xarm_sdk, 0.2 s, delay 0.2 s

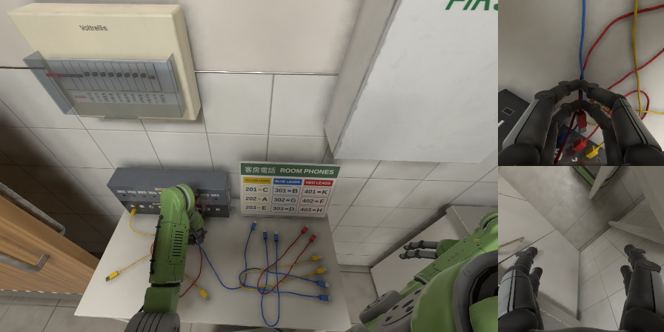R 242 -562 980, 0 0 -100, 77 64 0, 126, tips 18 -74 147, 18 74 147, -18 74 147, -18 -74 147. L 457 154 886, 0 0 -100, -52 86 0, 0, tips 18 3 146, 18 -6 148, -18 -6 147, -18 5 148. Base. Camera 110 -10 1651, 66 -7 -75, -11 -99 0
right.set_servo_cartesian([242.3, -561.6, 980.5, 179.8, 0.0, 129.8])
right.set_gripper_position(850)
right.move_thumb(18.4, -73.8, 146.7)
right.move_index(18.4, 73.7, 146.7)
right.move_middle(-18.4, 73.7, 146.7)
right.move_ring(-18.4, -73.7, 146.7)
left.set_servo_cartesian([457.3, 153.6, 885.9, 180.0, 0.0, -148.8])
left.set_gripper_position(0)
left.move_thumb(18.3, 2.8, 146.5)
left.move_index(18.4, -6.1, 147.5)
left.move_middle(-18.4, -5.6, 147.3)
left.move_ring(-18.4, 5.4, 147.6)
base.move(0.0, 0.0, 0.0)

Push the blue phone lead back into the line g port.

right.set_servo_cartesian([242.2, -561.6, 980.5, 179.8, 0.0, 129.8])
left.set_servo_cartesian([456.5, 153.4, 886.3, 180.0, 0.0, -148.8])
left.move_thumb(18.3, -16.2, 135.5)
left.move_index(18.4, 23.4, 130.1)
left.move_middle(-18.4, 23.4, 129.7)
left.move_ring(-18.4, -23.9, 129.9)
